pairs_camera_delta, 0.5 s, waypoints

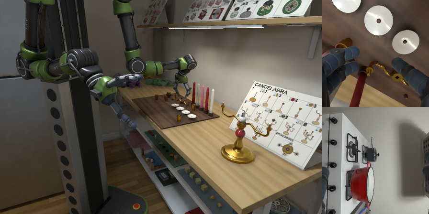R -76 -13 575, 81 33 -48, 12 -90 -42, 126, tips 0 -75 146, 12 74 147, -12 74 147. L 150 -85 1396, 13 91 39, -82 -12 56, 44, tips 0 31 146, 12 -30 147, -12 -30 146. Base. Camera 535, 0 -93 -36

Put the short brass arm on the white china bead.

R: position x=+0 y=+0 z=+0 rotation rx=+0.0 ry=+0.1 rz=+0.0 thumb thumb_x=+0 thumb_y=+0 thumb_z=+0 index index_x=+0 index_y=+0 index_z=+0 middle middle_x=+0 middle_y=+0 middle_z=+0 | L: position x=+4 y=-5 z=+126 rotation rx=-2.8 ry=-33.9 rz=-13.4 grip=-1 thumb thumb_x=+0 thumb_y=+0 thumb_z=-1 index index_x=+0 index_y=+0 index_z=+0 middle middle_x=+0 middle_y=+0 middle_z=+0 | base forward=+0 left=+0 turn_left=+0.0
